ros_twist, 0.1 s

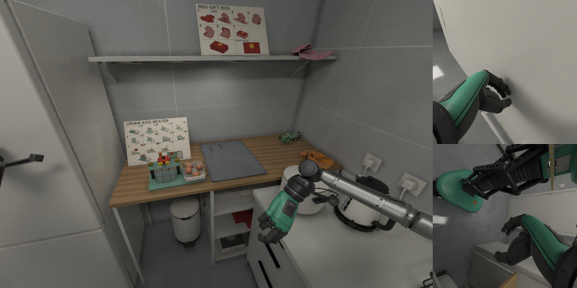R 446 -154 1062, 34 42 -84, -91 38 -17, 49, tips 15 14 125, 24 78 125, 6 79 126, -10 40 66, -21 39 59. L 588 760 1213, 44 64 -63, -39 -50 -77, 4, tips 15 -37 125, 23 -56 125, 7 -57 125, -10 -40 66, -21 -39 60. Base. Head 0 28. Camera 91 0 1543, 88 0 -47, 0 -100 0

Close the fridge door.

right_twist: {linear: {x: 0.000, y: 0.000, z: 0.000}, angular: {x: 0.00, y: 0.00, z: 0.00}}
right_gripper: {position: 0.049}
right_thumb: {thumb_x: 0.000, thumb_y: 0.000, thumb_z: 0.000}
right_index: {index_x: 0.000, index_y: 0.000, index_z: 0.000}
right_middle: {middle_x: 0.000, middle_y: 0.000, middle_z: 0.000}
right_ring: {ring_x: 0.000, ring_y: 0.000, ring_z: 0.000}
right_little: {little_x: 0.000, little_y: 0.000, little_z: 0.000}
left_twist: {linear: {x: -0.133, y: -0.065, z: -0.041}, angular: {x: 0.00, y: 0.00, z: 0.00}}
left_gripper: {position: 0.030}
left_thumb: {thumb_x: 0.000, thumb_y: 0.060, thumb_z: 0.000}
left_index: {index_x: 0.001, index_y: -0.058, index_z: -0.002}
left_middle: {middle_x: 0.004, middle_y: -0.056, middle_z: 0.000}
left_ring: {ring_x: 0.000, ring_y: 0.000, ring_z: 0.000}
left_little: {little_x: 0.000, little_y: 0.000, little_z: 0.000}
cmd_vel: {linear: {x: 0.000, y: 0.000}, angular: {z: 0.00}}
head: {pan: 0.00, tilt: 0.00}
